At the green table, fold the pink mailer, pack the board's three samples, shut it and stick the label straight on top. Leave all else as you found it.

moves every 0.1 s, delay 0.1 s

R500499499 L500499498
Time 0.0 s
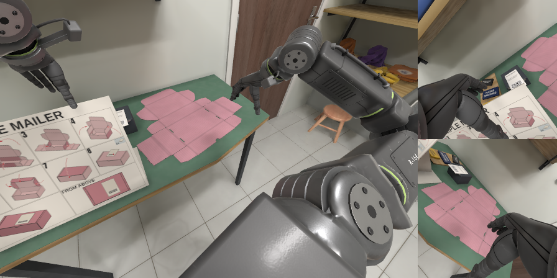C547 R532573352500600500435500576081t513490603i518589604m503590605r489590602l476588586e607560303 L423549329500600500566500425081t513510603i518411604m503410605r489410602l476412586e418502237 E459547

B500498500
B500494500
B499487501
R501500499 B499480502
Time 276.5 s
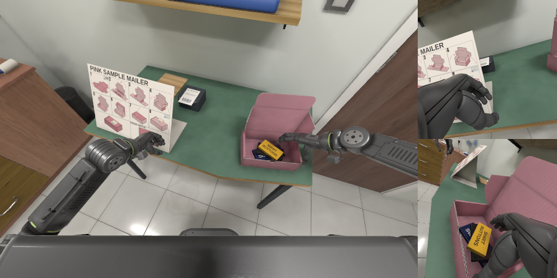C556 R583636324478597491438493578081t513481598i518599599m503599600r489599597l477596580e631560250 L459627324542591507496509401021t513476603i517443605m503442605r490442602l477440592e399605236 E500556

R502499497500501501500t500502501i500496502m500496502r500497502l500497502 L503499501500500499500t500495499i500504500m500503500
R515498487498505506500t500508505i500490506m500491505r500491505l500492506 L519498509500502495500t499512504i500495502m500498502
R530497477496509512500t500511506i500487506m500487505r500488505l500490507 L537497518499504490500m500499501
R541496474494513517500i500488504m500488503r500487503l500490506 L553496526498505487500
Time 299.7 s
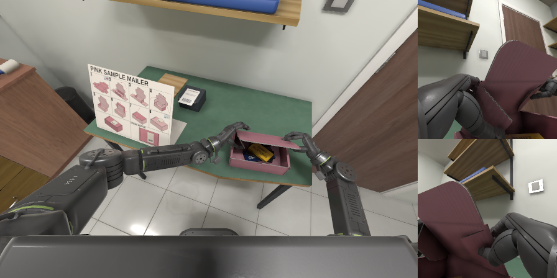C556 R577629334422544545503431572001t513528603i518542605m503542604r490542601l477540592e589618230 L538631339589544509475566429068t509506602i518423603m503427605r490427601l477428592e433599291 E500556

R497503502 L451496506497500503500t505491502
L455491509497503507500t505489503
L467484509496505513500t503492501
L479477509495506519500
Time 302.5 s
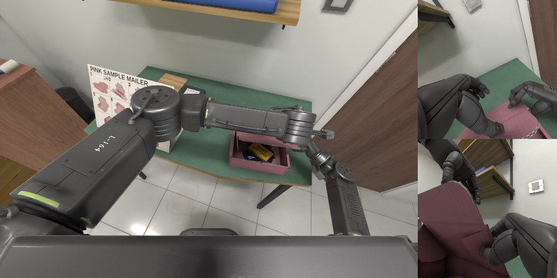C556 R577629334422544545503431572001t513528603i518542606m502542604r489542601l476540592e589618230 L567607328523597507487511401059t513496604i518425606m503425605r490425602l477426592e476562307 E500556

hold
Rm501491495
hold
Rm501492496 L499500501
Rm500493497 L498500502
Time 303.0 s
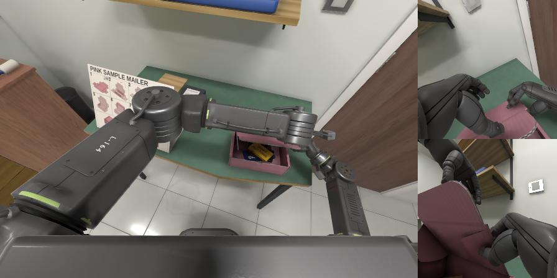C556 R577629334422544545503431572001t513529603i518542606m504542604r489542601l476540592e589618230 L567607328524597507487511401059t513496604i518425606m503425605r490425602l477426592e477563306 E500556

Rm499495498l500498499
hold
Rm500493497
Rm500492496l500499500
hold
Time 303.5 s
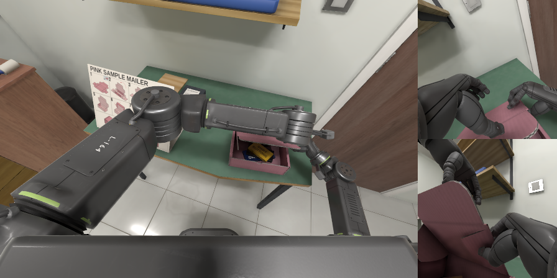C556 R577629334422544545503431572001t513529603i518542606m504543604r489542601l476540592e589618230 L567607328524597507487511401059t513496604i518425606m503425605r490425602l477426592e477563306 E500556

hold
Rm501490494l500498499 L498506493
L496513486
Rm501491495 L495521482498500500500
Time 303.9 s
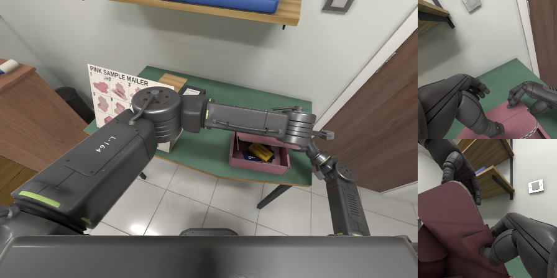C556 R577629334422544545503431572001t513528603i518542606m505542604r489542601l476540592e589618230 L567608328524597507487511401059t513496604i518425606m503425605r490425602l477426592e477563306 E500556

Rm497498499 L495525482496500500500
Ri498483492m497499500l500499500 L496528484495500501500
L497529487495500501500
Ri498486493m500493496l502497499 L498529490t498504500
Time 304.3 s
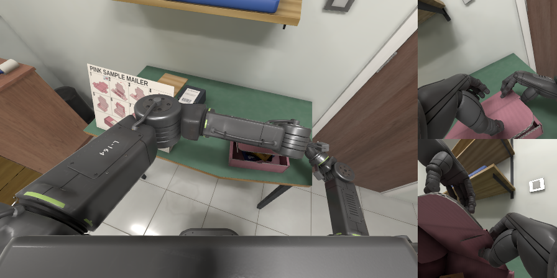C556 R576630334422544545503431573002t511527603i517540605m504543605r489543602l475542592e589618229 L566615322523597504487507401055t514493605i518425606m503425605r490425602l477426592e476567305 E500556

Ri499488494l503496498 L498528493502501500500e499525492
Rt506532484i499491495 L498525497509500499500t497504500e498528490
Ri499493497m499498499 L499521501515500498500t496504500e499533487
Rt507534484i500494498m499499500l503495498 L500519507517500497500e500531486
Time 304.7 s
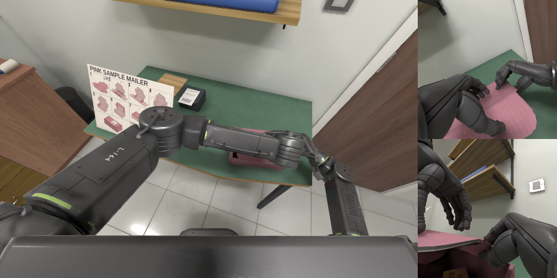C556 R576630334422544545503431572002t509524604i516537603m505540603r489544602l475544593e588618229 L565623321524597506486509401058t515496605i518425606m503425605r490425602l477426592e476574303 E500556

L501519512514500498500t495502500e500529486
Rt508535483m500496498 L502518518505500499500t495501499e501524487
Rm500495497 L503517521495500501500t495498499e503518489
Ri499493497 L502512518492500501500e503512492
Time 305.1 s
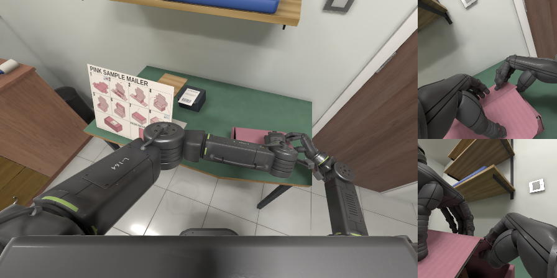C556 R576630334422544545503431572002t509525604i518537604m504541604r489544602l475544593e588618229 L566628325525595516487520403064t513501604i518425606m503425605r490425602l477426592e476583299 E500556

Rt508534482 Lt496494500
Ri497491496 Lt499495501i500499500m500501500r500502500l500499500
Rt508534482i495490495 Lt502490501i500502500m500503500r500505500l500502500
Ri495489494 Lt503490501
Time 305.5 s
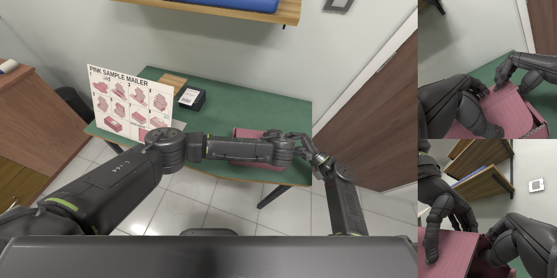C556 R576630334422544545503431572001t510525604i520537604m504541604r489543602l476542592e588618229 L567630328525596510486513402063t510500604i518425606m503425605r490425602l477425592e477585297 E500556

Lt503490501r500501500
Rt509534482i498491495m500495497 Lm500503500
Li500501500m500504500
Ri499491496m501494496 Lt502494501r500502500
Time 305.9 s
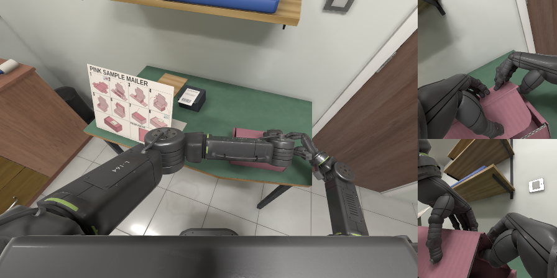C556 R576630334422544545503431572002t510526603i516539604m503541604r489543602l475542592e589618229 L567630328525596510486514402058t512497605i518427606m504425605r490426602l477428592e476585297 E500556

Ri501493497m501492495
Rm501493496 Lt502495500m499503500
Rm500494497 L498503500501500500500m499504500
R499500497501500500500t510534482i500492496m502492495 L498507499507499499500e501510493
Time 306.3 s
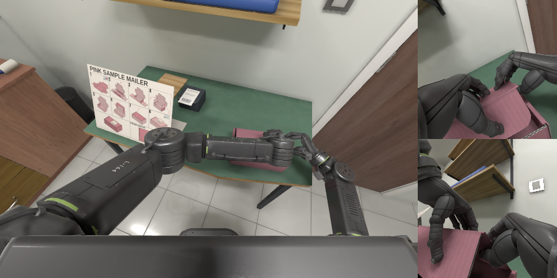C556 R576630334422544545503431572002t510526603i517540605m503542604r489543602l475542592e589618229 L567630328525596510486514402057t512496605i518428606m504425605r490426602l477428592e476585297 E500556

R498502496503500500500i500491496m501493496 L498513499513499498500m499502500e500520487
R498503496504500499500m501494497 L498518498518499498500e501528481
R498504495505500499500i499490496m499498500 L498521498520499497500t501497501i500499500e501530478
R497505495507500499500i496487494m500496499 L498520496518499497500t500498500i500498500m500501500r499501500e501527479
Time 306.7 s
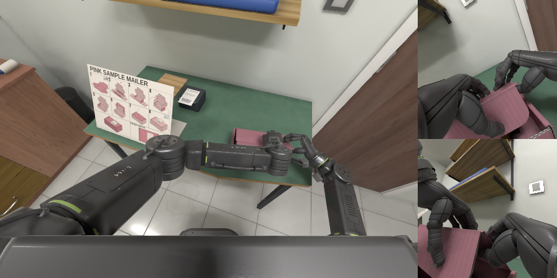C556 R576632333423543546502429570001t512526603i521539604m505541604r489543602l476541592e587618229 L567633328526594523487527405057t513496604i518428606m503425605r490426602l477428592e476589295 E500556

R497507495508500499500t509534482i495486493 L498518494514499498500t500499500i500497500m500501500r499501500e501522481
R497505496507500499500t509533482m500496497 L498513495509500499500t499496500i500499500m500503500
Ri498490495m499496498 L498509497504500499500t499493500i500502500m500505500
Ri499492496m499497498 Li500503500
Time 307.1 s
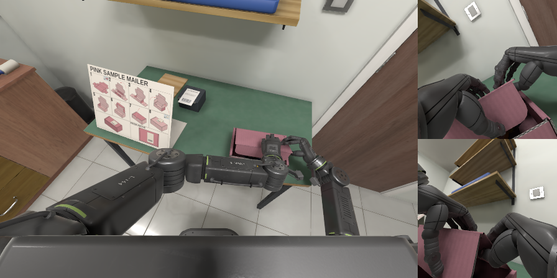C556 R576634332423540550501423564002t511526603i517539604m505541604r489542602l476541592e584620231 L567637328528589537488542410061t514498604i518425606m503423605r490424601l477428592e476597290 E500556

Lr500503501
Rt510534481m501494496l503498499 Lt498494500m500504500r500502501
Ri502494498
Rt509528488i502495499m500495498r500498499l502498499 Lt498496500i500501500r500502501
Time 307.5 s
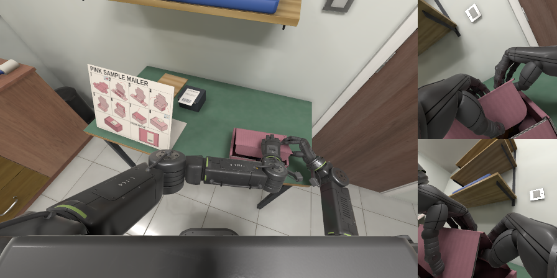C556 R576634332423540550501422563002t511526603i515540604m504541603r489543602l476541592e584620231 L567637327528588538488542410059t513496604i518425606m503423605r490423602l477427591e476597289 E500556

Rt503509497i500498499m499498499r500499500l500499500 Lm500504500r500502500
Rt499499500i498500499m499501500r500501500l499500500 Lt498498500i500501500r500501500
R498499499t500499500i498503500m500502500l500502500
Rt501500500i499505501m500503501r500503500l500503500 Li501500500m500503500
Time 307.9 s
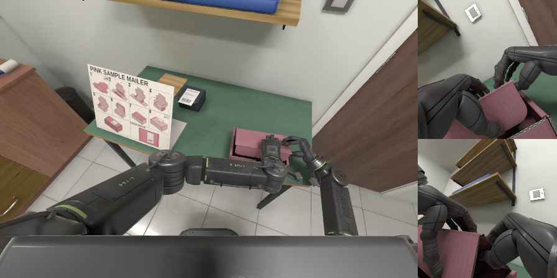C556 R576634332423540550501423563005t510522604i515538604m504541603r489543602l476541592e584620231 L567638327528588538488542410061t513497604i518425606m503423605r490423602l477427591e476597289 E500556

Rt501501499i499504500m500504500r500503500l500503500 Lr499502501
Rt502498500i499512501m499509501r500507500l500508500 Lt498495501i500501500m500504501
Rt503497500i500515502m500511501r500507500l500512500 Lt498494500
Ri501514501r500508500l500510500 Lt498493500i499502500m500505500r500502500
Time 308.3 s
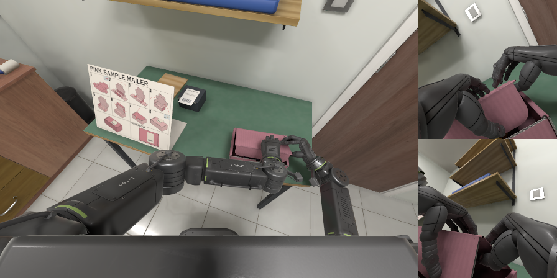C556 R576634332423540550501423564014t510519604i514543605m503548604r489548602l476547592e584620230 L567638327528588538488542410062t513499604i518425605m503423605r490423602l477428592e476598289 E500556

Rt504501500i502509500m500505501r500507500l500506500 Lt498492500i499502500
Ri502504499l501504500
Rt503504500i502502499 Lm500504500r500502500
Rt503504500i502501500
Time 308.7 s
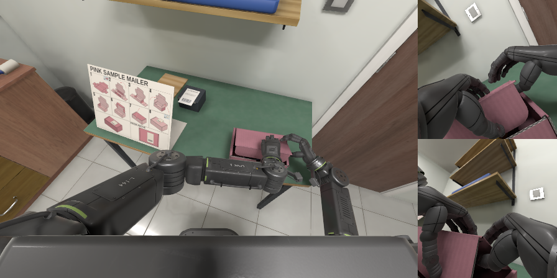C556 R576634332423540550501423564026t512516604i516555605m503555605r489556602l476556592e584620230 L567638327528588538488542410061t512498604i518426605m503424605r490424602l477428592e476598289 E500556

R499500499t503505500
R499501498t503505500 Lt498493500i500501500m500503500
R499502497t503505500 Lt498494500
R501502496t503505500 Li501500500
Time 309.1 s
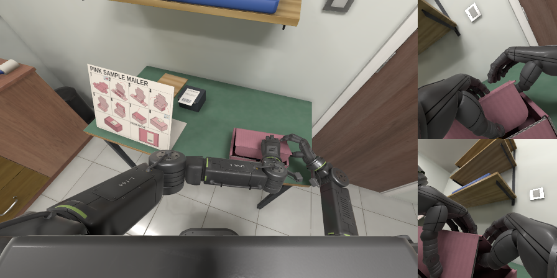C556 R576634332423540550501423564024t513519605i518556605m503555605r489556602l477557592e584620230 L567638327528588538488542410061t512498604i518426605m503424605r490424602l477428592e476598289 E500556

R511501495t502504500 Lt499495500
R524499494 Lt499496500i500499500r499501500
R537497493
R546494493t500503499 Lt499497501
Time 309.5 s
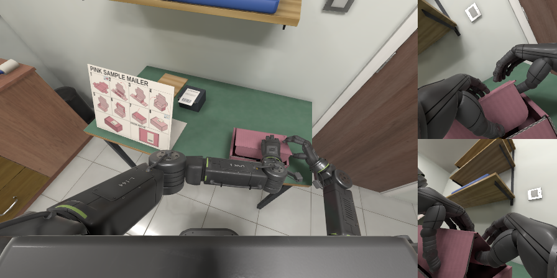C556 R580635330423540550501423564022t514520605i518556605m503555605r489556602l477557592e585620230 L567638327528588538488542410061t512498604i518425605m503423605r490423602l477428592e476598289 E500556

R551490493t499502499 Lt500497501
R551486495t498499500 Lt500495500i500501500r500502501
R537487497t498500500e523488508 Lt500491500i500503500m500504500r500503501
R521491498
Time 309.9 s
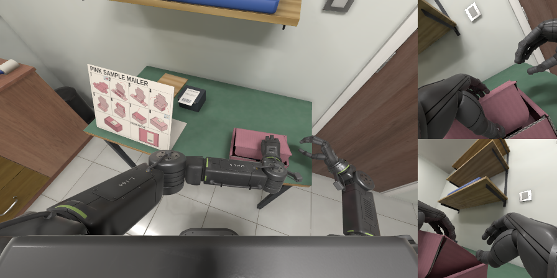C556 R596632328423540550501423564020t514522604i518556605m503555605r489556602l477557592e592616233 L567638327528588537488542410062t512500604i518425605m503424605r489424602l477428592e476598289 E500556

Lt499490500i500503500m500505500r500502500l500501500
Lr500501500
hold
Ll499501500
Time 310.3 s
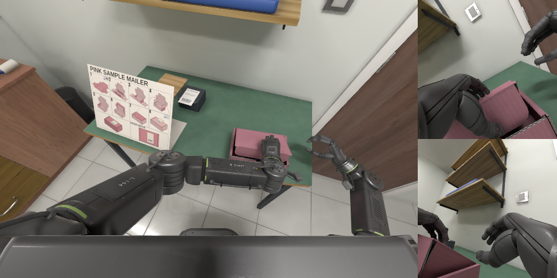C556 R599630328423540550501423564020t513523604i518556605m503555605r489556602l477557592e595614234 L567638327528588537488542410059t512498604i518427605m503424605r490424602l477429592e476598289 E500556

Lt500494500i500501500m500504500
L498502499497500501500t500498500m500501500l500500501
L497503498493500501500t500501500i500499500m500499500r500499500l501499500e498504497
L496503497490501501500l501498500
L496504497487501502500t500502500i500498500m500498500r500498500l500498499
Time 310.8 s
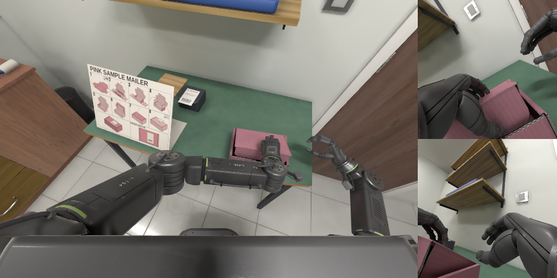C556 R599630328423540550501423564020t513523604i518556605m503555605r489556602l477557592e595614233 L567638327528590534487539409062t512499604i518426605m504423605r490423602l477428592e476598289 E500556

L496505497485501502500t500501500i500498500r500498500l500497500
L496506497483500502500
L496506497483500502500
L497506496484500502500
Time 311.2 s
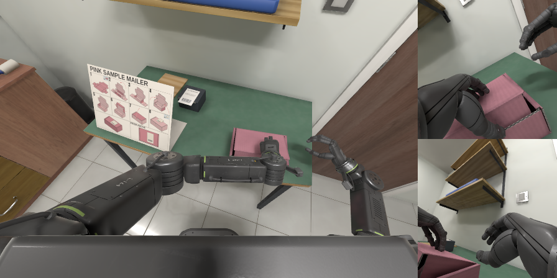C556 R599630328423540550501423564020t513523604i518556605m503555605r489556602l477557592e595614233 L566640325526594520486524404066t512501604i518424605m504420604r490420602l477425592e475598289 E500556

L497506496485500502500m499502501
L498506495487500502500
L498506495489500502500m498504501r499502501e504496502
L498505495491500501500e503494504
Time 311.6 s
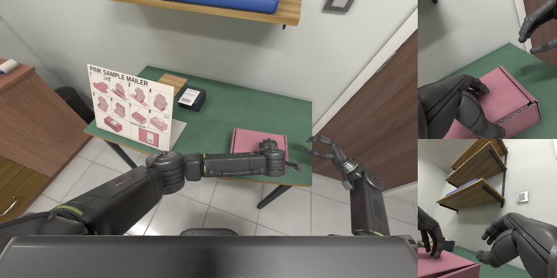C556 R599630328423540550501423564020t513523604i518556605m503555605r489556602l477557592e595614233 L565642324524597505485509402067t512501604i518424605m504418605r490420602l478425592e475598289 E500556

L498504497493500501500m499505500r500502500
hold
Lm500506500r500503500
L499502498r500503500
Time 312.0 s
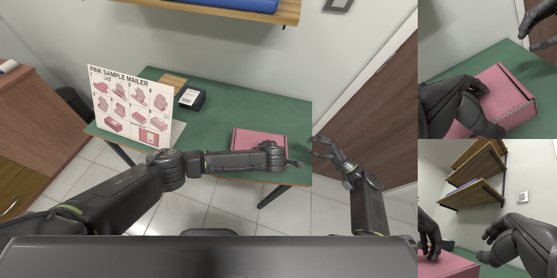C556 R599631328423540550501423564020t513523604i518556605m503555605r489556602l477557592e595614233 L565643323523597499485502401067t512501604i518424605m503418605r490420602l478425592e476596290 E500556

Lm499507500
Lm499507500r500504500
Rt500497500i500503500m500504500r500503501l500504500 L499500498t501495501i500503500m500506501r500505500l499502500
R495499501500501500500t500493500i500507500m500508500r500507501l500508500 L498491498t501489501i500509500m500509501r500509500l499507500e499493507
R491498503501503499500m500507500 L495482499t500486500i500512500m500513501r500513501l499509500e495486514
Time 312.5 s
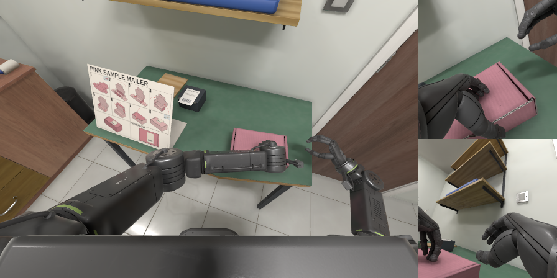C556 R599631328423540550501423564021t513522604i518556605m503556605r489557602l477558592e595614233 L565643323522597499485502401065t512500604i518424605m503421604r490422602l478426592e476596290 E500556

R488497504501504499500r500504500 L483477499501501500500t500489500i500510500m500512500r500512500l500504500e483486518
R486496504501505498500 L467479499502502501500t500492500m500505500r500505500l500503500e468491518
R486496505501505498500 L450485498502503502500t500497500m500505500r500504500e452498515
R485496505501505498500 L437491497503503502500t500501500m500501500e440501512
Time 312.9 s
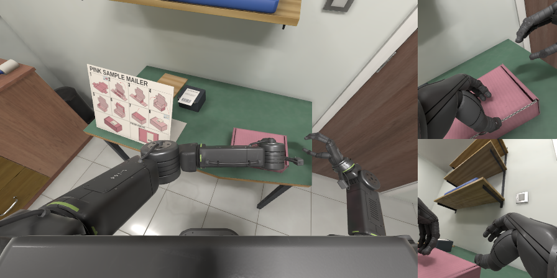C556 R597630329425540553503422563034t513516604i518563605m503563605r489563602l477565592e593616232 L561637322522597499484502401039t513487605i518436605m503434605r490435602l477433592e471593294 E500556

R486497505501504499500 L429495497503504503500t500494499i500505500m500503500e432501509
R486497505501504499500 L425497497504504503500t500499500i500501500e428498505
R486497505501504499500 L424497497504504503500t500493499i500503500m500502500e427495500
R486497505502505498500 L424497497504504503500t500501500i500498500e427492495
